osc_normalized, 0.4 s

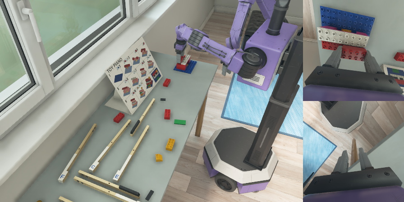R 246 -20 812, 0 0 -100, 41 91 0, 32. L 580 -3 804, 0 0 -100, -21 98 0, 62. Base. Camera -163 1350 1763, 44 -60 -66, -81 -59 -1

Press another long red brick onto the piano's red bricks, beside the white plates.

[0.000, 0.000, 0.000, 0.000, 0.000, 0.000, 0.31, -0.004, -0.005, -0.032, 0.000, 0.000, 0.000, -0.12, 0.000, 0.000, 0.000]
